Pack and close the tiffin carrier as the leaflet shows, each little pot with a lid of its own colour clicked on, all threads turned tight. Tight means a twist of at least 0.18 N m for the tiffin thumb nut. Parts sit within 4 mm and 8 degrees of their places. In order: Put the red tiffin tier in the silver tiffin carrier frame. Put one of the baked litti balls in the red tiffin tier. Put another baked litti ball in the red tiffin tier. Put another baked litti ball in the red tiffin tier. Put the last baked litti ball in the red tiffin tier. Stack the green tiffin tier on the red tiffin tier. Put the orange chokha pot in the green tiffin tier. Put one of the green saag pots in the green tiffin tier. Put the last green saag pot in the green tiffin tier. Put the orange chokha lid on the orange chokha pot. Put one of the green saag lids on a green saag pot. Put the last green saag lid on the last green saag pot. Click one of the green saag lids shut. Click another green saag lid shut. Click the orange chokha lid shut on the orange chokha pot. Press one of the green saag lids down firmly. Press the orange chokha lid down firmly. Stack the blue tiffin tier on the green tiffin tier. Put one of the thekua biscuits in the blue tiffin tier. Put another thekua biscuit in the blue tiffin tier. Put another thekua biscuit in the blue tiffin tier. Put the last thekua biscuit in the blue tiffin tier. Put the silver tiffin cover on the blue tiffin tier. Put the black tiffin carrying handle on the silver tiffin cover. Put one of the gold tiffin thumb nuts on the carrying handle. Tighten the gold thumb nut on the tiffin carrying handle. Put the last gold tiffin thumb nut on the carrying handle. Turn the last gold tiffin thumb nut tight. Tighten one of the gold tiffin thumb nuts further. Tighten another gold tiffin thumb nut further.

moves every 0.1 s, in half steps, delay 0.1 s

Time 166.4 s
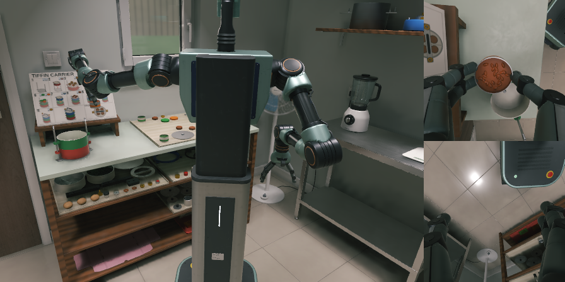C522 R578668546500600500400500501126t500425646i512574647m488574647e595599469 L341602615518598511551500414046t500532645i512468647m488469646e377564545

B483505529
B491503515
hold
hold
hold
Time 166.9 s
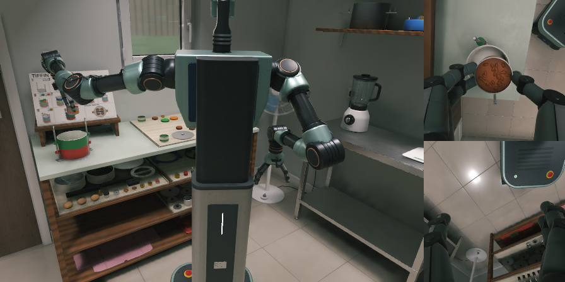C522 R573668544500600500400500493126t500425646i512574647m488574647e596599469 L331602595517598512558500418046t500532645i512468647m488469646e373564532

hold
hold
hold
hold
hold
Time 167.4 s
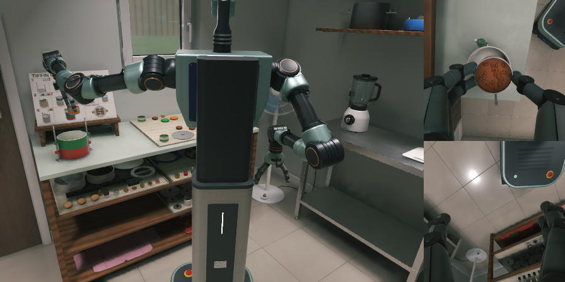C522 R573668545500600500400500493126t500425646i512574647m488574647e595599469 L331602596517598512558500418046t500532645i512468647m488469646e374564533

L505522504
L505552509
L505580509502502499500
L505594509
L505584504
